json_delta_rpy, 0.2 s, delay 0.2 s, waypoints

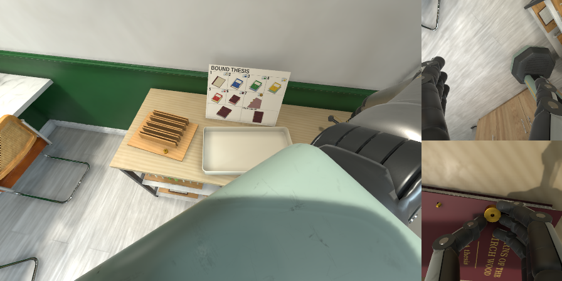R 148 -803 831, 0 0 -100, 14 -99 0, 17, tips 0 -16 144, 23 16 147, 0 18 147, -23 8 144. L 388 577 1133, 0 0 -100, 0 -100 0, 126, tips 0 76 145, 23 -74 147, 0 -74 147, -23 -74 147. Base. Head -32 58. Camera 111 -39 1553, 45 -27 -85, -52 -85 0

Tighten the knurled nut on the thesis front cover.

{"right": {"position": {"x": 3.4, "y": -2.1, "z": 6.0}, "rotation": {"roll": 0.1, "pitch": 0.1, "yaw": 20.5}, "grip": 0.19, "thumb": {"thumb_x": 0.0, "thumb_y": -5.2, "thumb_z": 0.1}, "index": {"index_x": 0.0, "index_y": 4.4, "index_z": -0.1}, "middle": {"middle_x": 0.0, "middle_y": 4.2, "middle_z": -0.2}, "ring": {"ring_x": 0.0, "ring_y": 7.5, "ring_z": 1.0}}, "left": {"position": {"x": 0.0, "y": 0.9, "z": -0.5}, "rotation": {"roll": -0.1, "pitch": -0.1, "yaw": 0.0}}, "base": {"forward": 0.0, "left": -0.1, "turn_left": 0.1}, "head": {"pan": 0.1, "tilt": 0.0}}
